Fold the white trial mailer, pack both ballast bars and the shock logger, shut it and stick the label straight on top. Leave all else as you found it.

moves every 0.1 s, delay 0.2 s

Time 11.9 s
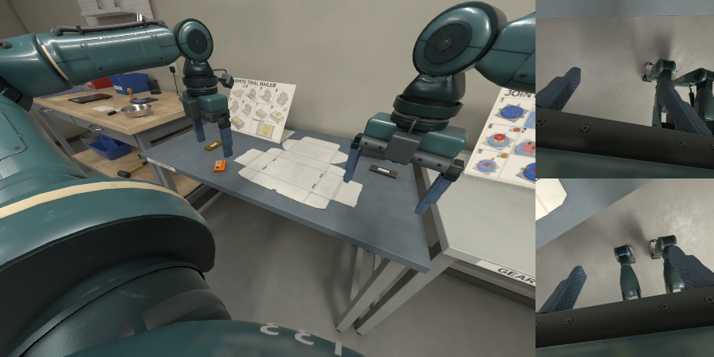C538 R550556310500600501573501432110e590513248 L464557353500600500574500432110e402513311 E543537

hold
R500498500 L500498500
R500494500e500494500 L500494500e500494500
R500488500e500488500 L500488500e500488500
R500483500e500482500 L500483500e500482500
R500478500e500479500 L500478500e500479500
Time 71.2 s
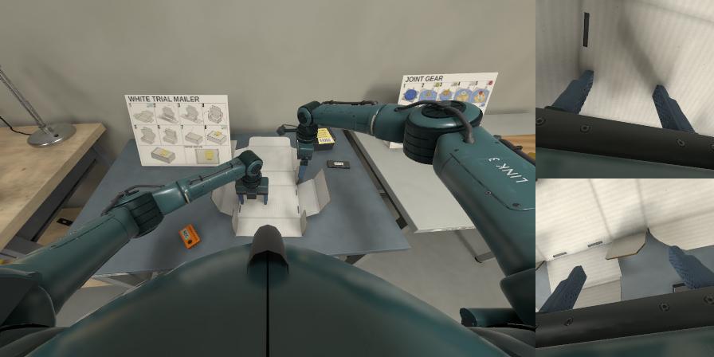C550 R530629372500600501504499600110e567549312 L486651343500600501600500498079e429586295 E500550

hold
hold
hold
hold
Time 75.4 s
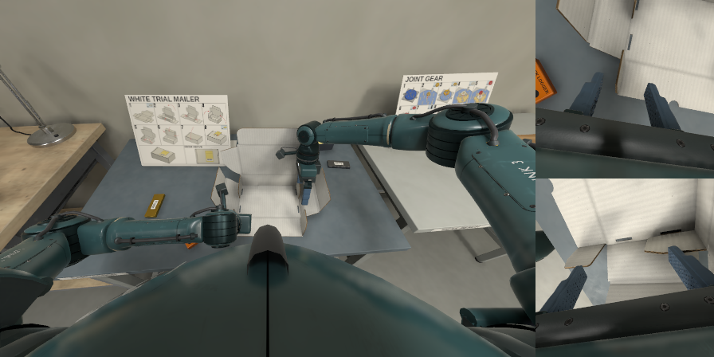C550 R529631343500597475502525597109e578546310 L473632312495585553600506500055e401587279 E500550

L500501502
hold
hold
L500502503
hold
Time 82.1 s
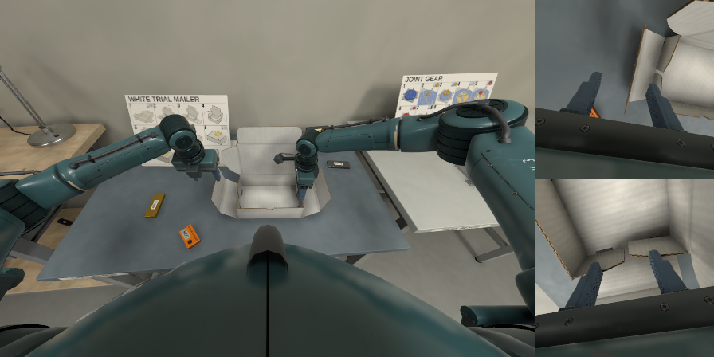C550 R528635348500600500501500600063e581544310 L445615345500596529600500499060e387565282 E500550

L473522514517500500500e482501474
L482535508515500500500
L491529503509500500500
hold
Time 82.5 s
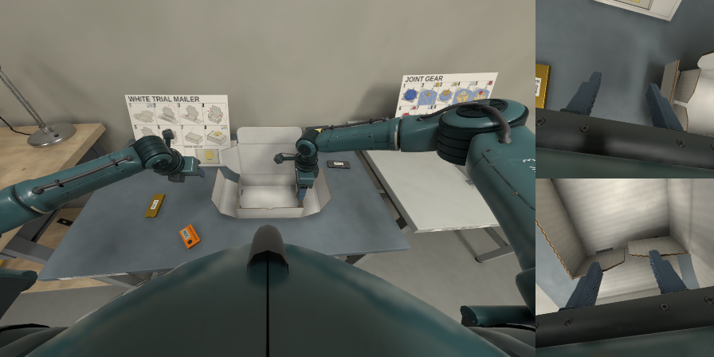C550 R528634348500600500501500600063e581544310 L434620350500587550600500499060e380565273 E500550

hold
L501502501
hold
hold
L500502502
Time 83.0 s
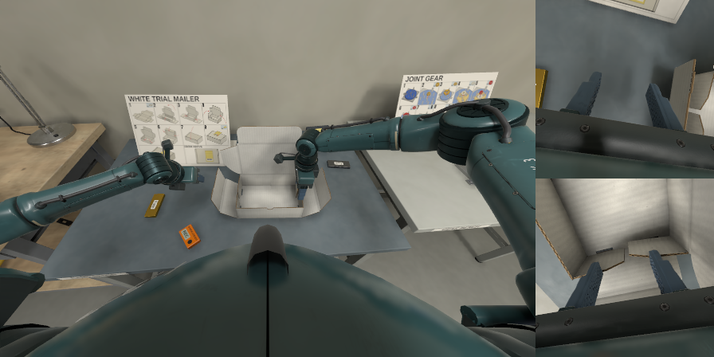C550 R528634348500600500501500600063e581544310 L433625350500584554600500499060e379567269 E500550

hold
L501502502
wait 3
L506514499500498500500
L513524498
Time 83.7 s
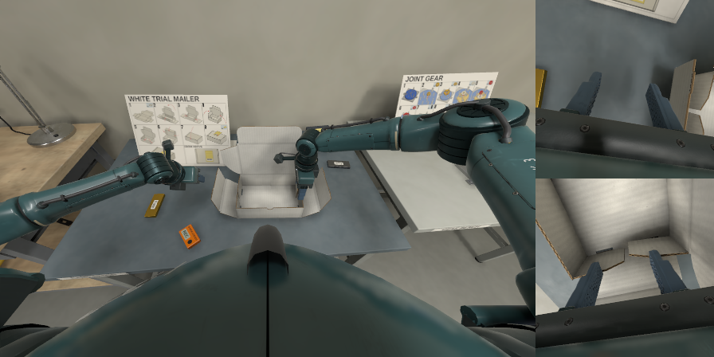C550 R528634348500600500501500600063e581544310 L433625350500584554600500499060e379567269 E500550

L521516499500498500500
L528499501
L534488501
L538484502
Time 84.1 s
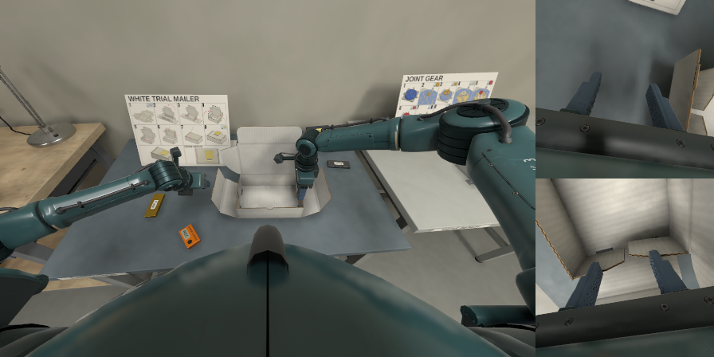C550 R528634348500600500501500600063e581544310 L438631349499584554600500502060e382571271 E500550

L542487502499500498500e522506522
L547494502499500496500e525508521
L547504502500500493500e526513516
L544511502500500491505
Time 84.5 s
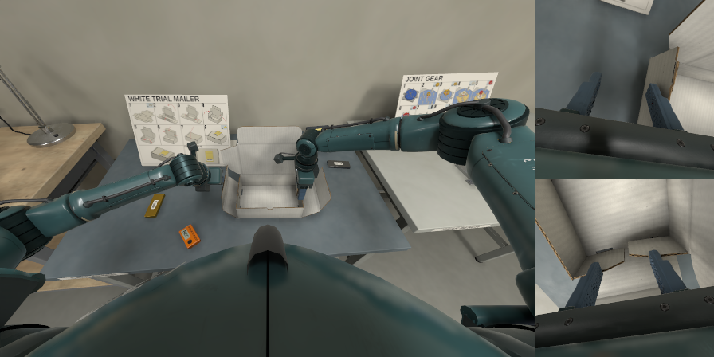C550 R528634348500600500501500600063e581544310 L453625350500584555600499502060e390575279 E500550

L535518501500501490500
L527521501500501489496
L517523501500500492500
L509522501499500496485
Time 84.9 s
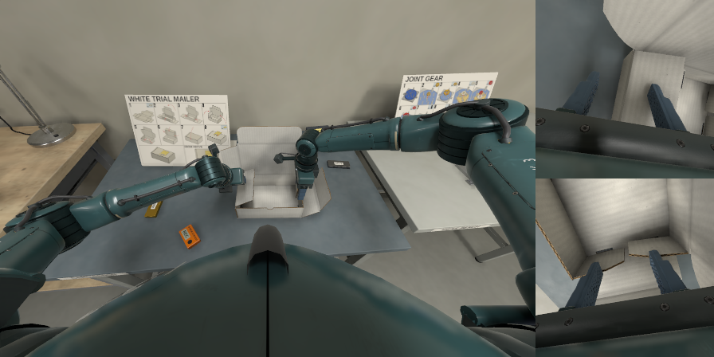C550 R528634348500600500501500600063e581544310 L471628350510583555599487502065e399581284 E500550

L505521501499501500500
L503519501499501504492
L501517501500500508500
L499516501500500511488
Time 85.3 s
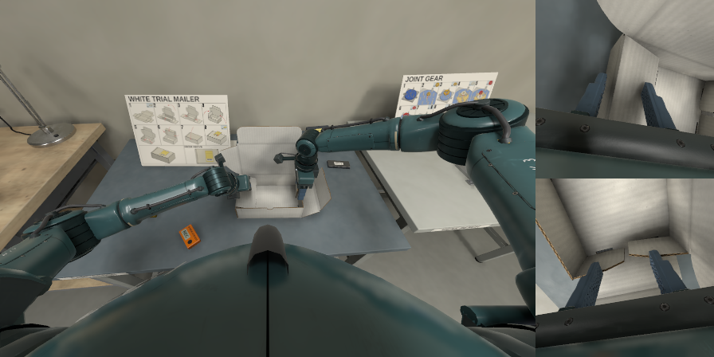C550 R528634348500600500501500600063e581544310 L476637350516582555598480502047e402586282 E500550

L496515503501500512500
L496513504503500511483
L494510505504500507500e503500502
L493508506504500502490
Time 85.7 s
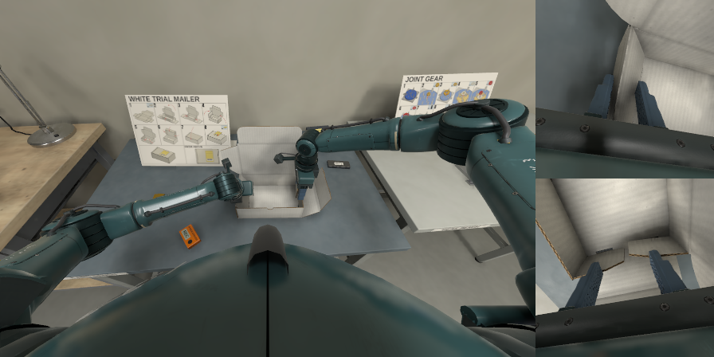C550 R528634348500600500501500600063e581544310 L475642350502583556600496502027e408588284 E500550

L494508506503500500490
L494508505502500500492
L496509504
L496511504501499501496
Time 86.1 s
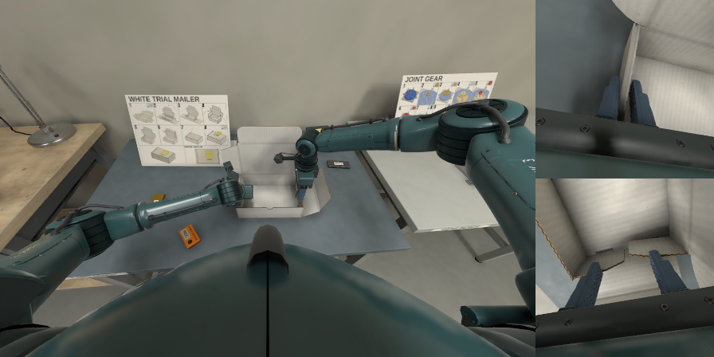C550 R528634348500600500501500600063e581544310 L473644351500580560600499501013e407587284 E500550

L496515504500499503500
L495518504499499505500
L495520504499499507500
L494521503498499509508
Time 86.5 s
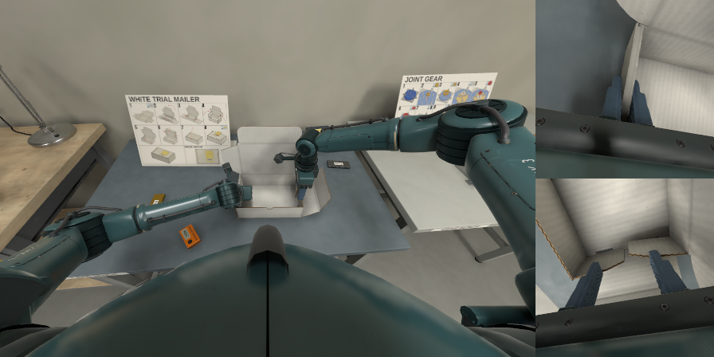C550 R528634349500600500501500600063e581545310 L472644351500578562600500501009e407588284 E500550

L493520502498498512500
L491517503499498514500
L491516503500498512500
L491517503500498510500
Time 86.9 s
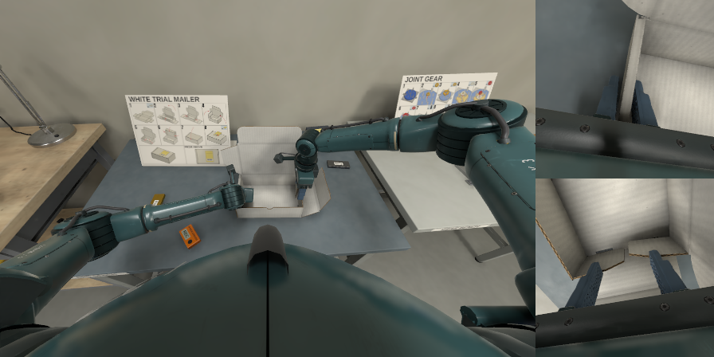C550 R528634348500600500501500600063e581544310 L472647352493579561600509500018e410589285 E500550

hold
hold
hold
L491519503
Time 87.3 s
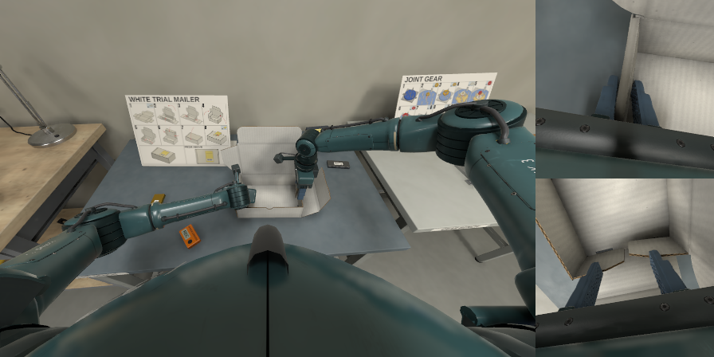C550 R528634349500600500501500600063e580545310 L472647352487578561599517499019e412589287 E500550

L491520502
L491521502
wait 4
R506490500499499500500e506489499 L491521502501497505504
R510471500499499500497e514477496
R510467505502505500500
R509478506504513500500 L492518503
R511485507505518501500 L493514503503498501500
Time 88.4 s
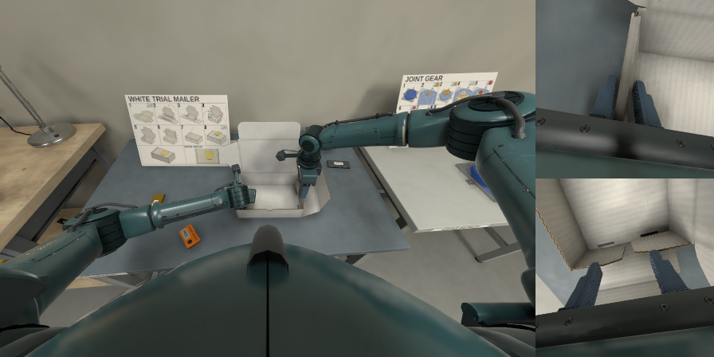C550 R530627348500600500501500600060e585538309 L471648351486579560598518499024e413589286 E500550

R514484508505519502500 L495509503503498498492
R516484508505518501500 L496505504503498494500
R517484507505518501500 L497502504504498492488
R518487506505518502500e515488490 L499502503504499490500
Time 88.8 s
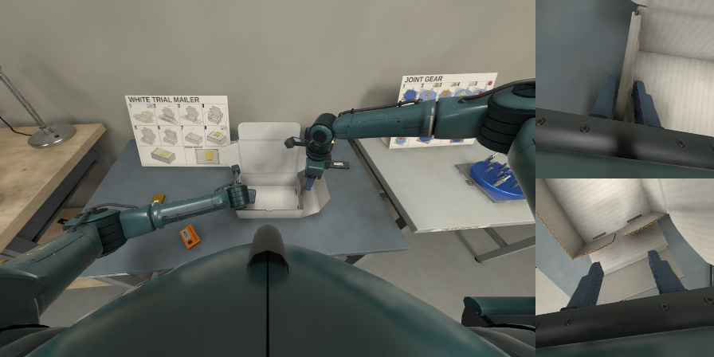C550 R535620349499600507523493597060e590535306 L471648351487580559599516499020e412589285 E500550

R519491505505518503500 L500502502503499491500
R518495504506517504500 L499503502503499495500
R516498504507517504500
R517501503507517505500 L498503502503500501500
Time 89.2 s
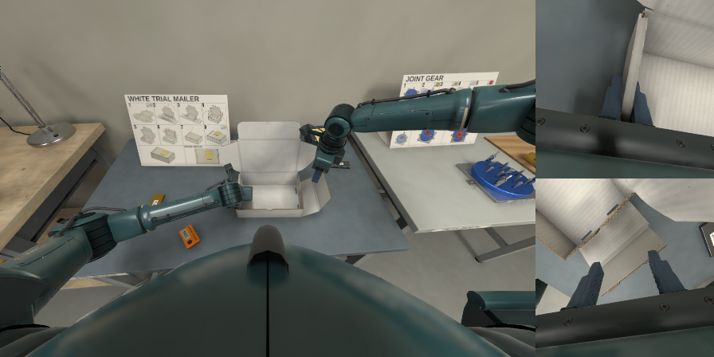C550 R543614351499599516550487585060e599529300 L472647351499581559600500502009e407589282 E500550

R518502503507517505500 L498503502503500501497
R519502502507517505500 Le499499501
R519502502507516505500
R519502503507516505500
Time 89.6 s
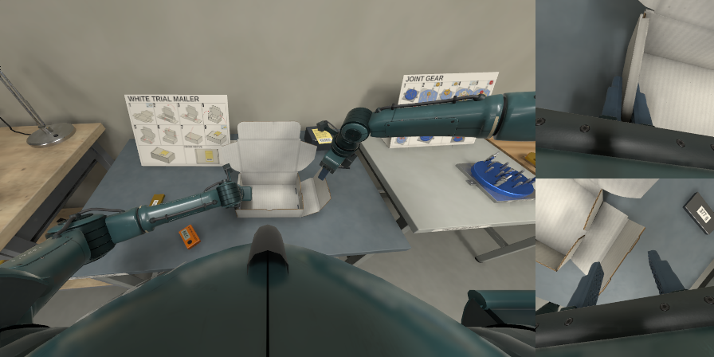C550 R550613353497597525568484571060e604530296 L472647351500580560600499502009e407589282 E500550

R519502503507517505500e514502487
R516502503507517505500e510502490
R514503503507517505500
R514507502507516506500
